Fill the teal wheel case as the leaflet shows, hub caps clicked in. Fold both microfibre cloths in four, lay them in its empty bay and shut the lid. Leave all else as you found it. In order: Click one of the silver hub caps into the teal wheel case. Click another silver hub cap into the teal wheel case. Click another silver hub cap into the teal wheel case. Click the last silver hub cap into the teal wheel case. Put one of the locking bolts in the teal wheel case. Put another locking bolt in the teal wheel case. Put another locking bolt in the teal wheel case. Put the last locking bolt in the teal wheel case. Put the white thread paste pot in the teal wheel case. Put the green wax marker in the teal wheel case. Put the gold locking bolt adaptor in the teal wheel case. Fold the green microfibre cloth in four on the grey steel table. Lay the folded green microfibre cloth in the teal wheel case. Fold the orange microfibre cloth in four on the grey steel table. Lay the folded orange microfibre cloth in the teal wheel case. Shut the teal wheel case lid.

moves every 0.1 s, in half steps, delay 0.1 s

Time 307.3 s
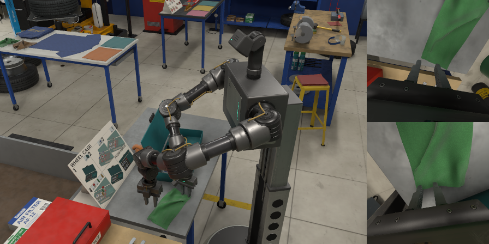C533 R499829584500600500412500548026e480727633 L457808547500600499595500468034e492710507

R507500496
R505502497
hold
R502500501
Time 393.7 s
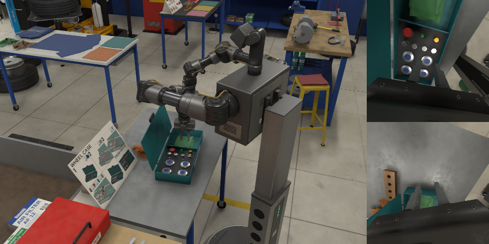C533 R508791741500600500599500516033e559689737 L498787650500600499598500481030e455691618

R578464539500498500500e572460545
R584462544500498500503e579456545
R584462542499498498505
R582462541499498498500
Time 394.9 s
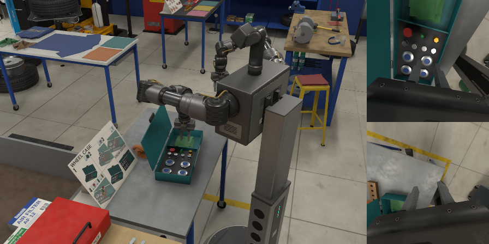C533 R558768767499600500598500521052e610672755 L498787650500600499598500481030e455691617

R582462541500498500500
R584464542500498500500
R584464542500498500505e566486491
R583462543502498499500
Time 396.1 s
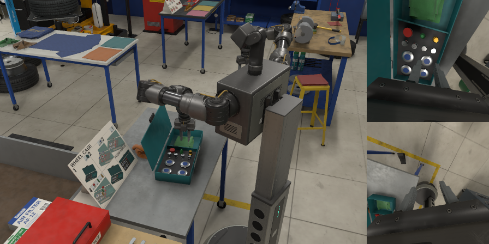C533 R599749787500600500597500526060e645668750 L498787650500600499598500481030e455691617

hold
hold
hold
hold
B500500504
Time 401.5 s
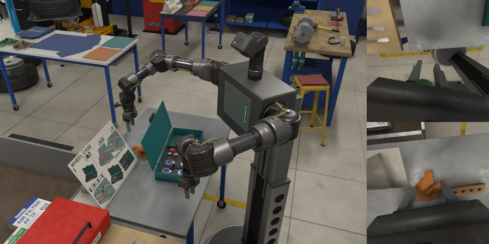C533 R416793689500600500519500598060e466690704 L504787541501600500559500581030e515691488

R502572501
R500566500
R500552500
R501536498
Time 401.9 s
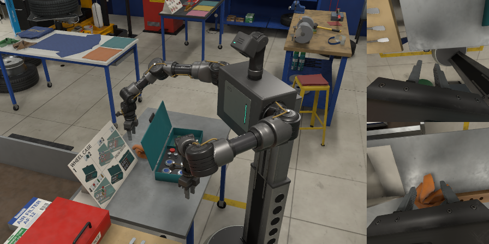C533 R416808689500600500519500598060e464699699 L504787541501600500559500581030e515691488

R500518500
hold
hold
hold
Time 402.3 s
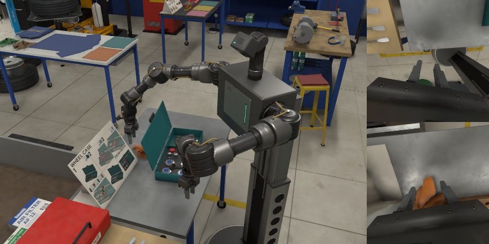C533 R416813688500600500519500598060e463703697 L504787541501600500559500581030e515691488

R503508499500502500497
R504520498500502500491
R505534496
R502540497500500500494
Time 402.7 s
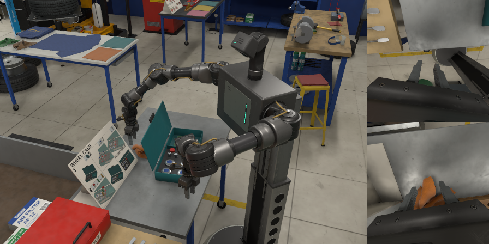C533 R417816688500600500520500598051e463704696 L504787541501600500559500581030e515691488

R504544498
R503542499
R503534499
R500522500
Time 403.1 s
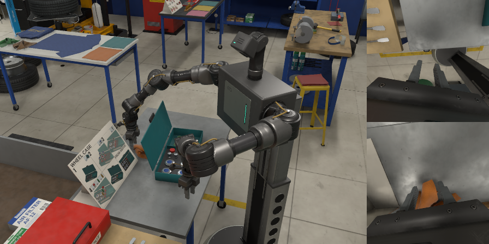C533 R417825688500600500520500598050e463711692 L504787541501600500559500581030e515691488

R500510500
hold
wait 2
R500502500
R500506500
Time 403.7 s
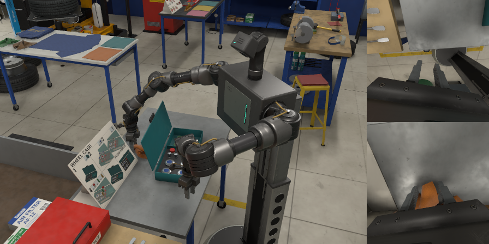C533 R417827688500600500520500598050e463714690 L504787541501600500559500581030e515691488

R501508498
R500506500
R500506500
R500506500
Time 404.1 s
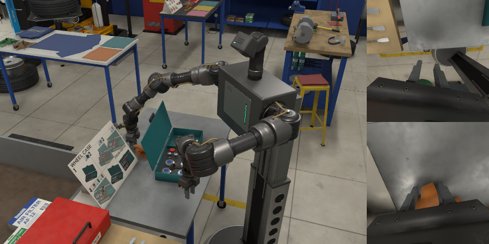C533 R417828688500600500520500598050e463715689 L504787541501600500559500581030e515691488

R501506498
R500506500
R500508500
R500500500
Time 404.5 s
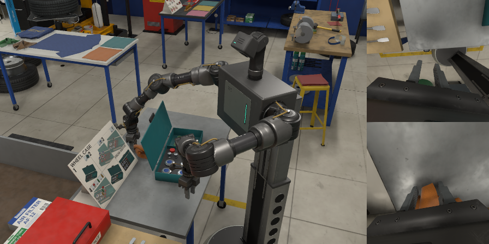C533 R417829688500600500520500598050e463716689 L504787541501600500559500581030e515691488

hold
hold
hold
hold
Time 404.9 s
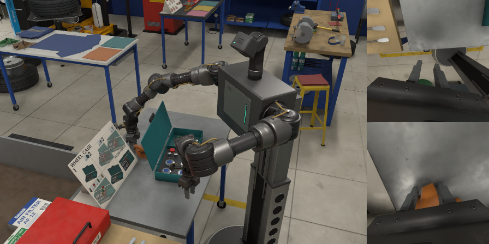C533 R417829688500600500519500598050e463716689 L504787541501600500559500581030e515691488

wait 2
R501502498
hold
R500504500
R500504500500500500494
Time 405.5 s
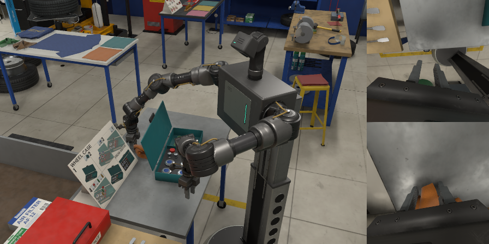C533 R417829688500600500520500598050e463716689 L504787541501600500559500581030e515691488

hold
hold
R501504498
hold
hold
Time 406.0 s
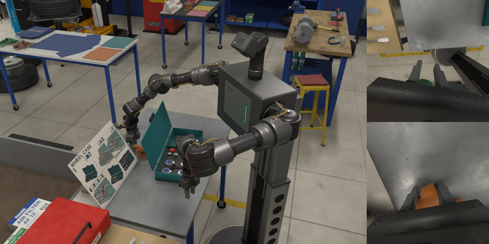C533 R417829688500600500520500598044e463716689 L504787541501600500559500581030e515691488

R500504500500500500495
R499504502
R499504502500500500494
hold
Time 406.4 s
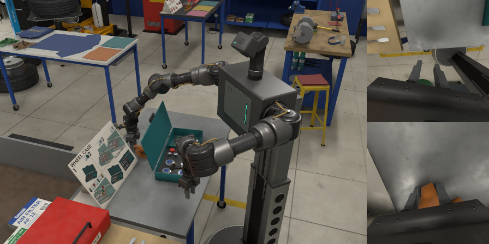C533 R417829687500600500520500598039e463716688 L504787541501600500559500581030e515691488

R500506500500500500495
R500504500
hold
hold
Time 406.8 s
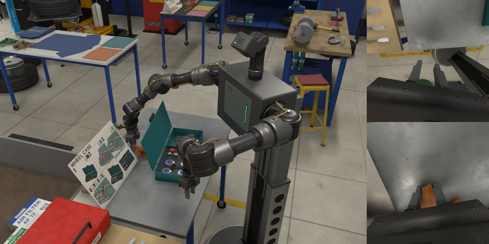C533 R417829688500600500520500598028e463716688 L504787541501600500559500581030e515691488

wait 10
R500506500
hold
R500504500
hold
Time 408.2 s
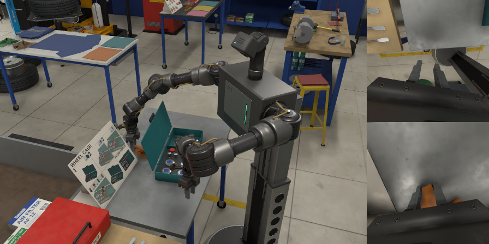C533 R417829688500600500520500598028e463717688 L504787541500600500559500581030e515691488

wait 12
R500506500
hold
R500504500
hold
hold
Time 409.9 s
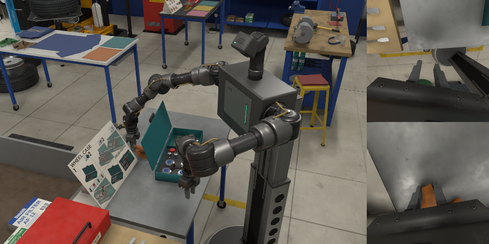C533 R417829688500600500520500598028e463717688 L504787541501600500559500581030e515691488

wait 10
R500506500
hold
R500504500
hold
hold
R500504500500500500494
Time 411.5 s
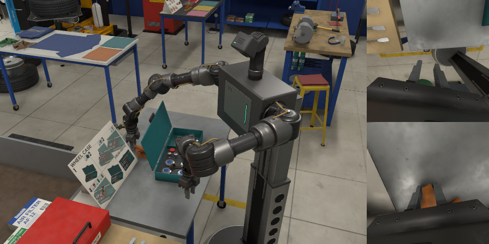C533 R417829688500600500520500598028e463716688 L504787541501600500559500581030e515691488

hold
R503504499
hold
hold
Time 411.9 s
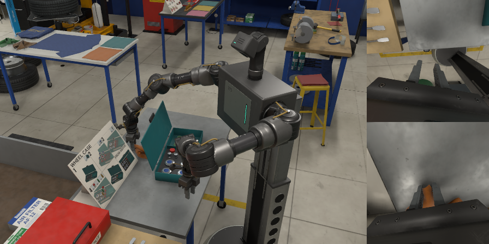C533 R417829688500600500520500598022e463716688 L504787541501600500559500581030e515691488

hold
R502504501500500500495
R500504500
hold
hold
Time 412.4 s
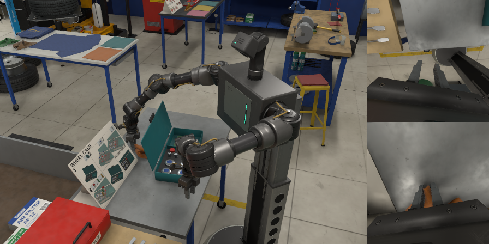C533 R417829688500600500520500598017e463716689 L504787541501600500559500581030e515691488

R500506500
hold
R500504500
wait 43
R500506500500500500494
R500504500
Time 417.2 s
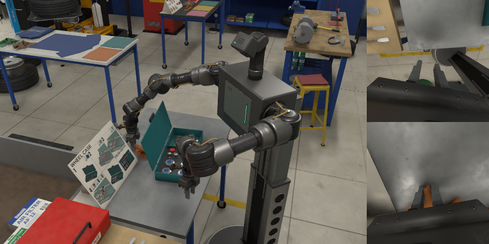C533 R417829688500600500520500598017e463716688 L504787541501600500559500581030e515691488

hold
hold
R500504500500500500497
hold
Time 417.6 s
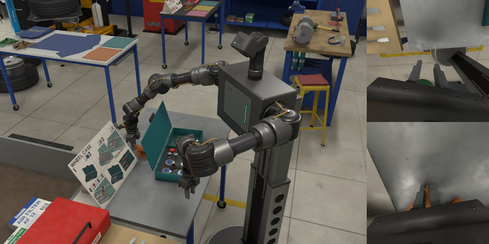C533 R417829688500600500520500598007e463716689 L504787541501600500559500581030e515691488

R500504500500500500497
hold
R499504502500500500505
hold
R499504502500500500495
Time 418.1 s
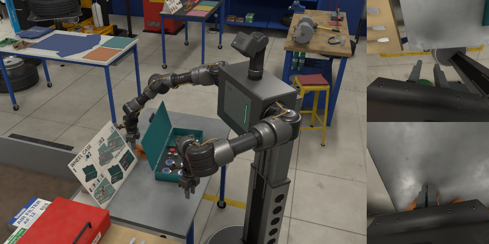C533 R417829688500600500520500598003e463716688 L504787541501600500559500581030e515691488

R500504500
hold
hold
hold
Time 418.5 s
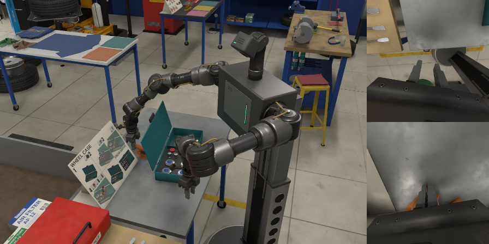C533 R417829688500600500520500598002e463716688 L504787541501600500559500581030e515691488

hold
R500504500
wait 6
R500502500
hold
R503500499
R503494499
R503488499
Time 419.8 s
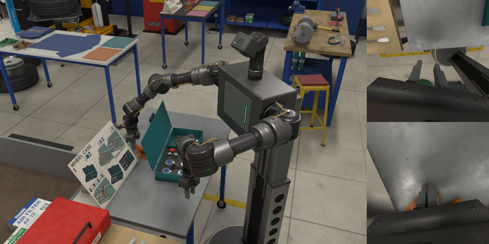C533 R417829688500600500520500598002e463716689 L504787541501600500559500581030e515691488

R503476499
R505468499
R507462500
R508460498
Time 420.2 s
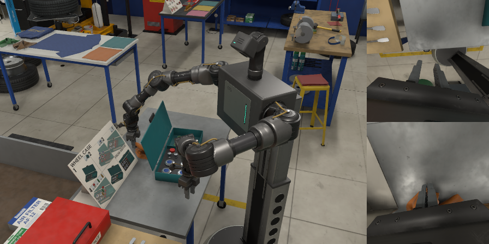C533 R418825687500600500520500598002e463712692 L504787541501600500559500581030e515691488

R508464498
R507472500
R503484499
hold
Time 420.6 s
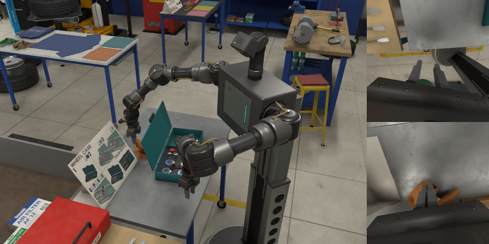C533 R419818687500600500520500598002e464706698 L504787541501600500559500581030e515691488

hold
hold
hold
R505482499
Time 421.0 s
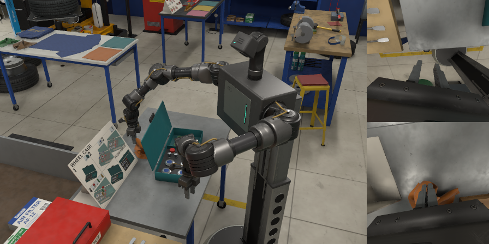C533 R419817687500600500520500598002e464706698 L504787541501600500559500581030e515691488

R511462497
R514442496
R517430494
R520422493
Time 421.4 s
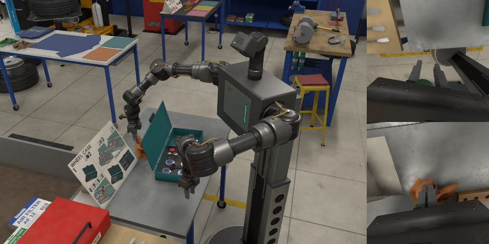C533 R422809687500600500520500598002e466701702 L504787541501600500559500581030e515691488

R520422493
R520422493
R520422493
R518422492e514460524
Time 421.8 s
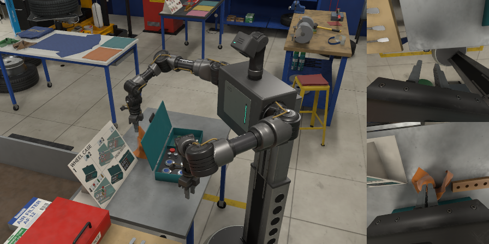C533 R426792685499600500520500598002e470691710 L504787541501600500559500581030e515691488

R518422492
R520422493
R520422493501498498500
R517420494
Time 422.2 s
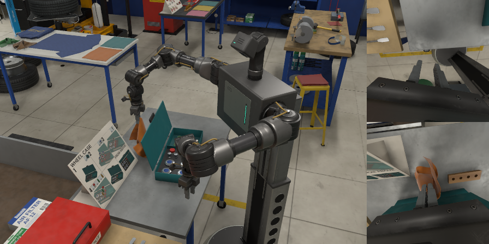C533 R430776684499600500520500598002e474684716 L504787541501600500559500581030e515691488

R515420495e511466509
R510420494e509458505
R507422495e508452502
R507420495e507452500
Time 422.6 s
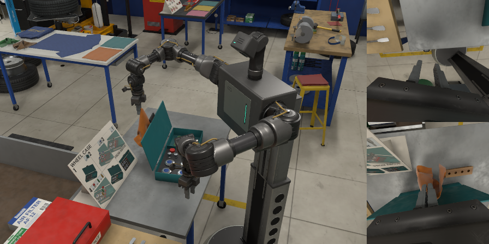C533 R432759683500600500519500598002e477677719 L504787541501600500559500581030e515691488

R505418496e508446498
R505420496e508436493
R504420498e510432490
R504424498e513434489
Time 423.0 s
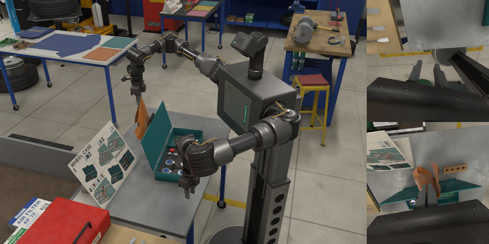C533 R433743682500600500519500598002e479666719 L504787541501600500559500581030e515691488

R504430498e511442488
R502446497e510452490
R501462498e508464491
R500482500e505482496
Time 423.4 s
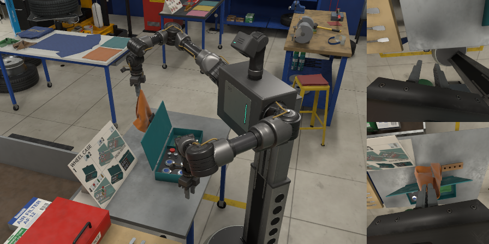C533 R434730681500600500519500598002e482654717 L504787541501600500559500581030e515691488

R500492500e501494498
Re500498500
hold
hold
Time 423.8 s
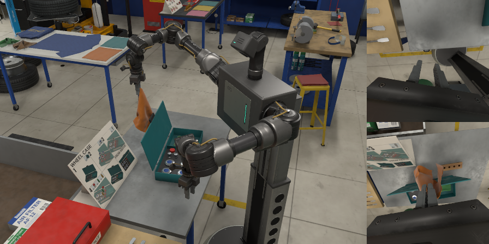C533 R434728682500600500519500598002e483652716 L504787541501600500559500581030e515691488

hold
hold
hold
hold
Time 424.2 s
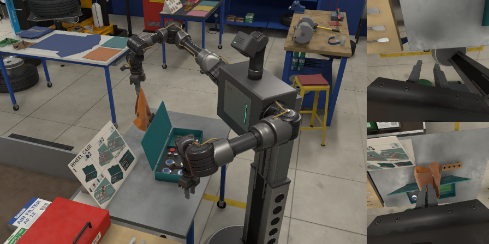C533 R434728681500600500519500598002e483651716 L504787541501600500559500581030e515691488

hold
hold
hold
hold
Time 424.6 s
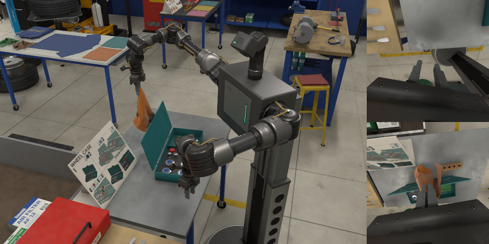C533 R434728682500600500519500598002e483651716 L504787541501600500559500581030e515691488

hold
hold
hold
hold
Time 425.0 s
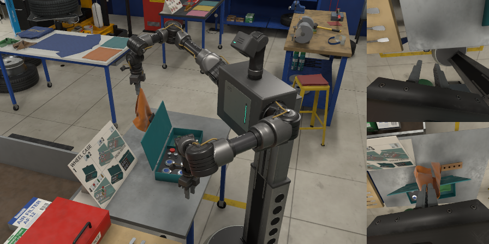C533 R434728681500600500519500598002e483651716 L504787541501600500559500581030e515691488

hold
hold
hold
hold
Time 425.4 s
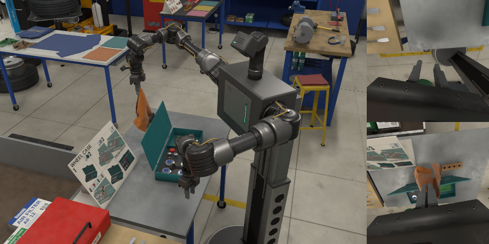C533 R434728681500600500519500598002e483651716 L504787541501600500559500581030e515691488

hold
hold
hold
hold
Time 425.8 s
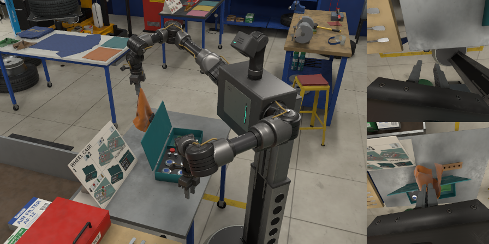C533 R434728681500600500519500598002e483651716 L504787541501600500559500581030e515691488

hold
hold
hold
hold
